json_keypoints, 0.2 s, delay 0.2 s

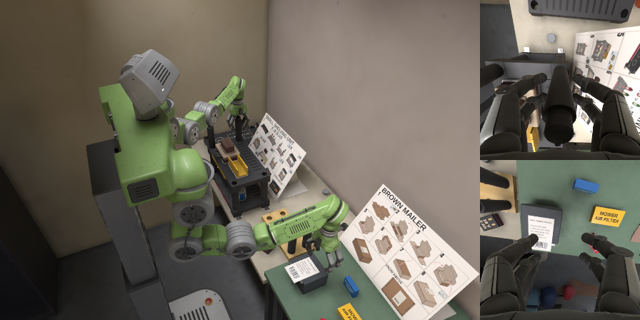R 489 -305 1005, -1 0 -100, 16 -99 -1, 67, tips 19 -41 146, 18 41 146, -18 41 146, -18 -41 146. L 559 592 1025, 0 0 -100, 100 -1 0, 40, tips 18 28 146, 18 -28 146, -18 -28 146, -18 28 147. Base. Camera -44 -844 2022, 30 72 -62, 91 -41 -3
{"right": {"points": [489.6, -305.9, 1124.5, 482.1, -262.5, 1004.8, 495.5, -348.1, 1004.3], "thumb": [18.6, -41.1, 146.3], "index": [18.4, 41.5, 146.3], "middle": [-18.4, 41.1, 146.5], "ring": [-18.4, -41.4, 146.1]}, "left": {"points": [559.6, 592.5, 1145.0, 589.1, 591.6, 1024.9, 529.0, 592.4, 1025.1], "thumb": [18.4, 27.7, 146.3], "index": [18.4, -28.4, 146.3], "middle": [-18.4, -27.9, 146.3], "ring": [-18.4, 28.3, 146.6]}, "base": [0.0, 0.0, 0.000]}

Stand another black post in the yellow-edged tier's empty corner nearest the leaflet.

{"right": {"points": [489.6, -306.1, 1124.5, 482.0, -262.5, 1004.8, 495.5, -348.5, 1004.2], "thumb": [18.6, -41.3, 146.4], "index": [18.4, 41.8, 146.3], "middle": [-18.4, 41.4, 146.5], "ring": [-18.4, -41.7, 146.1]}, "left": {"points": [558.9, 583.5, 1218.4, 588.6, 582.7, 1098.3, 528.5, 583.6, 1098.5], "thumb": [18.6, 27.8, 146.6], "index": [18.4, -28.3, 146.7], "middle": [-18.4, -28.4, 146.8], "ring": [-18.4, 28.3, 146.8]}, "base": [-0.1, 0.2, 0.000]}
